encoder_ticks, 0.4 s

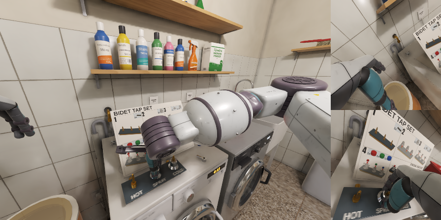R joints 148 50 -108 138 64 -91 111, 596 -151 60, 0 1 -100, 92 -39 -1, 22, tips 21 33 153, 31 76 155, 6 76 155. L joints 133 60 -64 125 -102 98 -119, 642 222 262, 0 0 -100, -100 0 0, 119, tips 22 14 152, 30 -130 154, 6 -130 154. Torso joints 289. Base. Head -25 18. Camera 260 -40 432, 86 -40 -31, -42 -91 0
3729,2620,820,3623,2777,1009,3314,22,21,33,153,31,76,155,6,76,155,3563,2729,1315,3465,885,3160,690,119,22,14,152,30,-130,154,6,-130,154,289,0,0,2048,1763,2257

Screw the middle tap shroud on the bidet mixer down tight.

3711,2554,836,3588,2851,886,3513,8,26,57,146,30,61,150,6,68,152,3563,2729,1315,3465,886,3159,690,119,22,14,152,30,-130,154,6,-130,154,289,0,0,2048,1763,2257
